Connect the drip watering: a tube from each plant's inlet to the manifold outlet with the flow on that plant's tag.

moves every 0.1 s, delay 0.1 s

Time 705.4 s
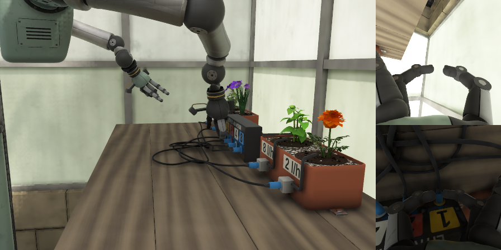C511 R529562525514597519487483598010t500486628i523603629m500514631r477601631e508469442 L462538642551576539439500580015t500517629i523397629m500485631r477397629e356452636

R487484497500500497500t500491500m500508500r500500501
R478478496500501492500t500489501m500510500r500499500
R469475496499502487500t500488502m500511500r500501499e502489504
R465475496498502483500t500488502m500511500r500503498e504480517
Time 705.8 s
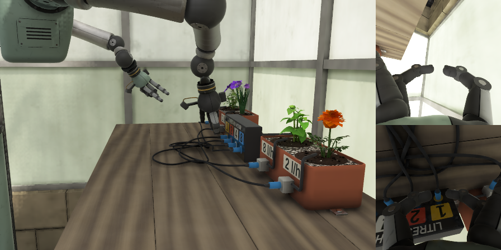C511 R521553524525595518487485598030t500476629i523603629m500523631r477600631e509466441 L461538642551576539439500580015t500517629i523397629m500485631r477397629e356452636

R465476496498502482500m500507500e502471534
R466477496498503482500e499466550
R466476497498503482500t500498500e492455569
R471479496498502486500t500499499e483448572
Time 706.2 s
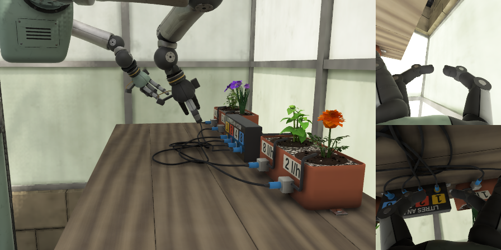C511 R508544522547587514487491599044t500468630i523603629m500530631r477601630e510455453 L461538642551576539439500580015t500517629i523397629m500485631r477397629e356452636

R478483496499502490500r500502498e479451559
R488491495e483473535
R496496497499501499500
hold
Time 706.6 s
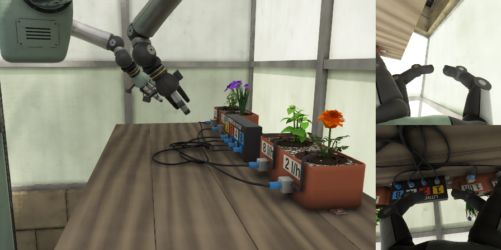C511 R500538521558580512488494599045t500468629i523603629m500530631r477601631e503437477 L461538643551576539439500580015t500517629i523397629m500485631r477397629e356452636

hold
hold
hold
R498499500
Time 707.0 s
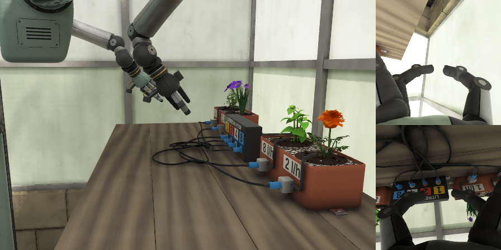C511 R501539521558581511488494599045t500468629i523603629m500530631r477601631e502437477 L462538642551576539440500580015t500517629i523397629m500485631r477397629e356452636

R498500500
hold
hold
hold
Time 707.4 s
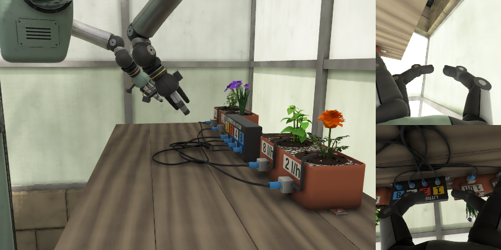C511 R500539522558581511488495599045t500468629i523603629m500530631r477601631e502437478 L461538642551576539439500580015t500517629i523397629m500485631r477397629e356452636

hold
hold
hold
hold
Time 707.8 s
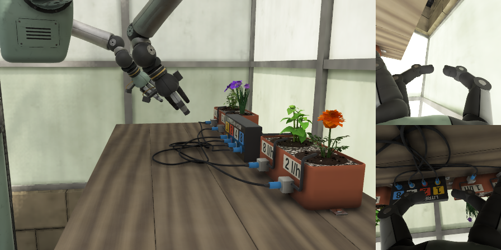C511 R500539522558581511488494599045t500468629i523603629m500530631r477601631e502437478 L461538642551576539440500580015t500517629i523397629m500485631r477397629e356452636

hold
hold
hold
hold
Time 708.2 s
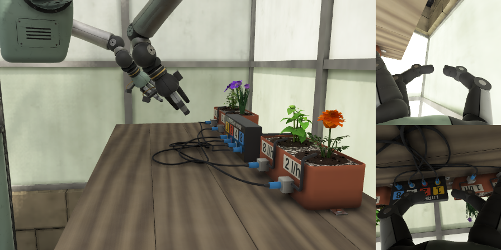C511 R500539522558581511488494599045t500468629i523603629m500530631r477601631e502437478 L461538642551576539439500580015t500517629i523397629m500485631r477397629e356452636

done
